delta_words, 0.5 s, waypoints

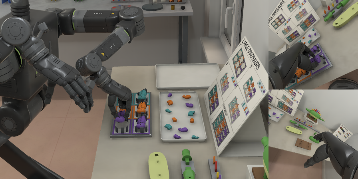R -193 515 945, 0 100 0, 97 0 -25, 96, tips 15 -12 123, 21 106 124, 4 106 125, -13 107 122, -28 104 102. L -75 760 1278, 1 100 0, -100 1 7, 8, tips 15 -28 124, 16 -59 126, 6 -44 66, -10 -42 58, -21 -41 53. Base. Camera 827, -2 46 89, 100 4 0

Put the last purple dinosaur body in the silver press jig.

R right 0 tipaway 0 L right 4 down 8 near 1 tipaway 3 ccw 1 tipleft 1 close 8t500492499i501506499m500500500r500500500l501500500 B500499500
